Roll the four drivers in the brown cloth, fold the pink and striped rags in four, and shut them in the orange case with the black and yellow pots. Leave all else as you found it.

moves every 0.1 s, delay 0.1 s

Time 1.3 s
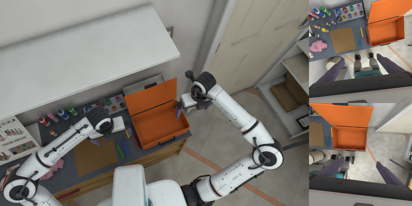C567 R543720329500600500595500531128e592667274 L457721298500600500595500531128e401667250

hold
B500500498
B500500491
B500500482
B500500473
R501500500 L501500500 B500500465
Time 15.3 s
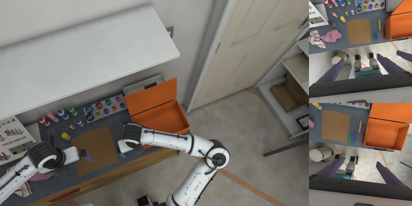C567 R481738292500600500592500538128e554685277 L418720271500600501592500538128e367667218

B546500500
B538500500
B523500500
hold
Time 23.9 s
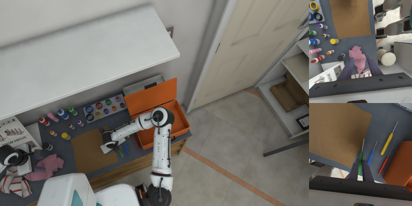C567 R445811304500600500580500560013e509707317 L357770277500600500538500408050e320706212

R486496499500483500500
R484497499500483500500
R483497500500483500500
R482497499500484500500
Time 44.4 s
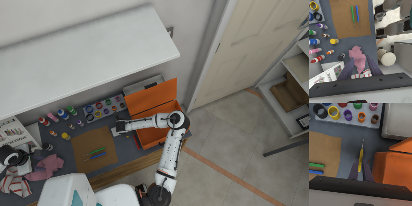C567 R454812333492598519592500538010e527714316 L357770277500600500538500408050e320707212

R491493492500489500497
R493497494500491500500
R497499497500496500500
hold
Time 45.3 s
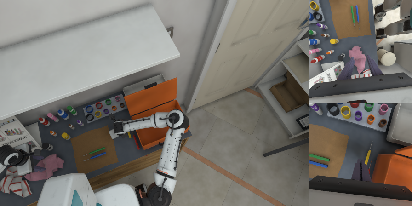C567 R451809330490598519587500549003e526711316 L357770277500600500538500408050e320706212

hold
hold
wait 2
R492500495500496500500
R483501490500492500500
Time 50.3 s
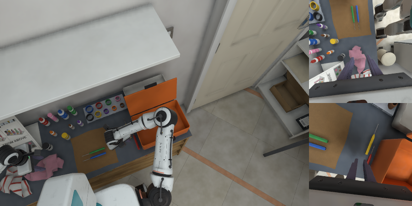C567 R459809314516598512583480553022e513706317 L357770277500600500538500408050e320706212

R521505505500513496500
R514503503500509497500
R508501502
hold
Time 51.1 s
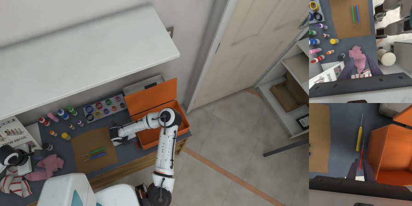C567 R468811316522597510589476537022e517708317 L357770277500600500538500408050e320706212

R504506502498500504500
R505510502497500506500
R505511501497500507500e526516496
R504511501497500508500e529518494
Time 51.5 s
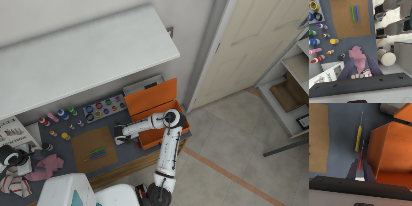C567 R469814317516599506591483538022e522710316 L357770277500600500538500408050e320706212

R503511501498500507500e523515494
R501511501499500504500
R500510500
R501507500
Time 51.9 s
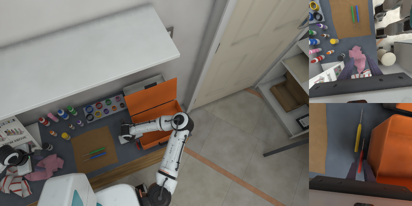C567 R470819318508600504592491539022e531716314 L357770277500600500538500408050e320707211

R501505500
hold
hold
hold
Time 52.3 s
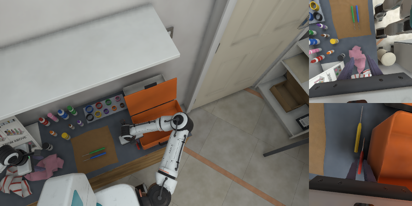C567 R471821317508600504592491538021e531717315 L357770277500600500538500408050e320707212

R500500500500500500496
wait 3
R500500500500500500496
hold
R500500500500500500496
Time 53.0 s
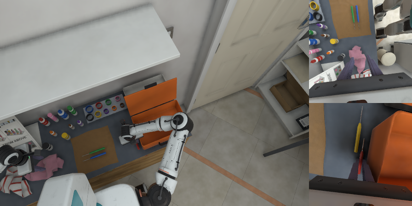C567 R471821317508600504592491538014e531717315 L357770277500600500538500408050e320707212

hold
R500500500500500500496
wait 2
R499494500
R498487500
R496481499
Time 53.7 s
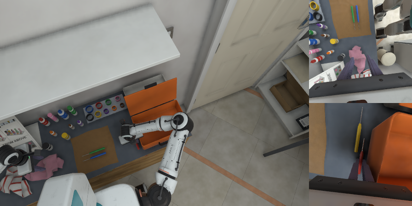C567 R470819318508600504592491538013e531717314 L357770277500600500538500408050e320707212

R494480498499499500500
R491484497499495500500
R488491496499489501500
R484494495499485501500
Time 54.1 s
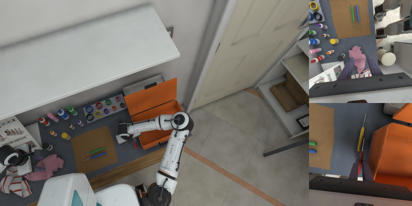C567 R467812316507600503590492543013e531714314 L357770277500600500538500408050e320707212

R480496494499483502500
R476497493498483502500
R474497493498483502500e479496505
R472497492498482502500
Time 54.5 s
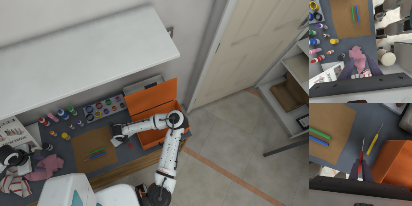C567 R458810313504600502576495565013e525713316 L357770277500600500538500408050e320707212

R471497492499482502500
R471498491499483502500
R472499492499483502500
R474500492498482502500
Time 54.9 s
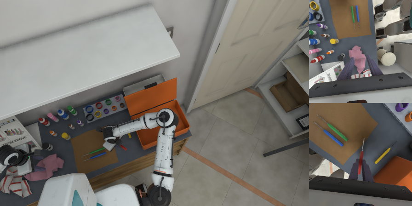C567 R446809310501600501556498583013e515713318 L357770277500600500538500408050e320707212

R475500492499482501500
R474500492500483501500
R473500492500483501500e472499500
R472501493500482500500e470499499
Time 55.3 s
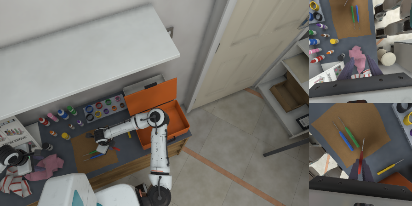C567 R434809306500600500532500595013e505714319 L357770277500600500538500408050e320707212

R472501492500482500500
R472502491500482500500
R473502492500482501500
R475503493500483501500
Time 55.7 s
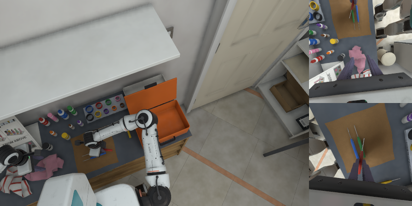C567 R422810302500600500505500600013e492715318 L357770277500600500538500408050e320707212

R477503494500483501500
R480503495500482500500
R485503495500482500500
R490503497500484500500
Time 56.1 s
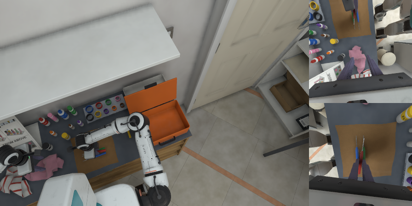C567 R413811299500600500478500598013e483718316 L357770277500600500538500408050e320707212

R495505499500487501500
R498509500500493501500e496503499
R500512500
R500511500
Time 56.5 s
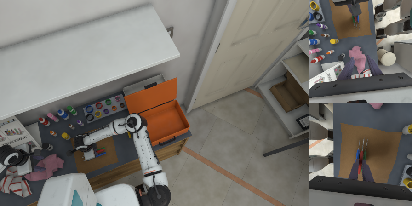C567 R411814299500600500463500593013e480720315 L357770277500600500538500408050e320706212

R500508500500500500500
R500504500
hold
hold
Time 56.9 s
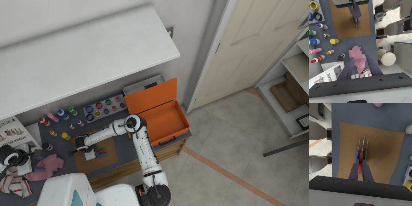C567 R411817299500600500463500593013e479722315 L357770277500600500538500408050e320706212

R500500500500500500510
R500500500500500500506
hold
hold
hold
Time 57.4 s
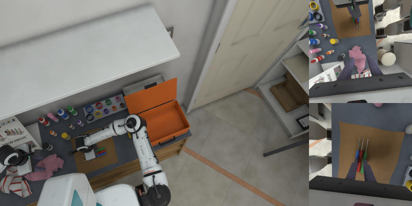C567 R411817299500600500463500593019e479722315 L357770277500600500538500408050e320706212

hold
hold
hold
R500494500
